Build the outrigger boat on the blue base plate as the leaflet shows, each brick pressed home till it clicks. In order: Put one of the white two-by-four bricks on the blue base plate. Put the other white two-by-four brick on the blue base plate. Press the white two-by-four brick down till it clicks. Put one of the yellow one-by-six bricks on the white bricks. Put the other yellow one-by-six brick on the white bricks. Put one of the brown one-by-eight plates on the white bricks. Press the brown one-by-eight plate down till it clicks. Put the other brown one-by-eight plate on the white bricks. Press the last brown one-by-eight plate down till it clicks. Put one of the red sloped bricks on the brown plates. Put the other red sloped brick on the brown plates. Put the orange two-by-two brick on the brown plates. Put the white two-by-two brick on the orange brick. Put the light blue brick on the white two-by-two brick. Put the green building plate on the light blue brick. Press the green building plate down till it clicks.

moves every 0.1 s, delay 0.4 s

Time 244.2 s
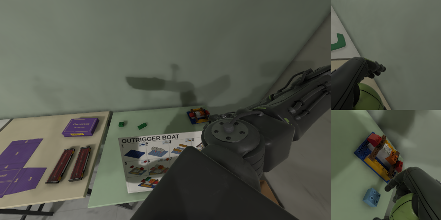C546 R578656360521598504484500599036t515512624i515582626m506544574r490541566l479539559e601543310 L368534285523537590597496477096t515512623i521394624m504394625r487393622l472396602e390584202 E450546

R498522510i500495500e487515524
R499518505t500504500i500495500e485509524
R500512501t500504500i500494500e490506515
R500506499t500504500i500494500e495503507
R501501498500500500500t500504500i500493500e497500504
Rt500504500i500493500
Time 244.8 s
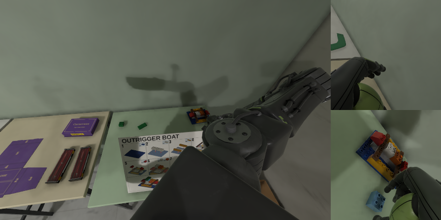C546 R577664364521598505483499599029t515516624i515578626m506544574r490541566l479539559e596549319 L368535285523537590597496477096t515512623i521394624m504394625r487393622l472396602e390584202 E450546

Rt500504500i500493500
Rt500504500i500493500
Rt500501500i500497500
Rt500506499i501492498r500500499
Rt501513497i502487496m500500497r500500497l500501498
